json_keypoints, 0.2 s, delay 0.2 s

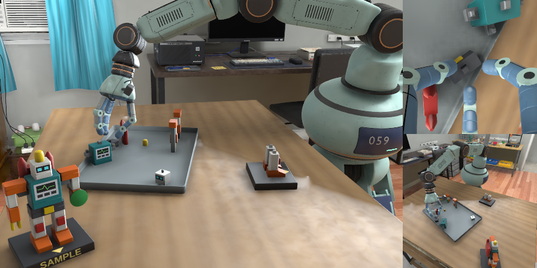R 12 -765 52, 31 -26 -91, -23 -95 20, 36, tips 0 -26 146, 22 13 146, -23 13 146. Base. Camera 1053 -667 423, -93 14 -35, 14 99 1
{"arm": {"points": [-25.4, -733.7, 161.5, 18.0, -738.6, 46.3, 5.1, -792.2, 57.4], "thumb": [0.0, -26.3, 146.2], "index": [22.4, 13.2, 146.5], "middle": [-22.5, 13.2, 146.4]}, "base": [0.0, 0.0, 0.000]}

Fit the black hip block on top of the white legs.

{"arm": {"points": [-25.2, -734.0, 161.5, 19.1, -734.6, 45.3, 4.3, -796.8, 58.3], "thumb": [0.0, -27.1, 146.3], "index": [33.5, 19.5, 146.5], "middle": [-22.7, 13.5, 146.4]}}
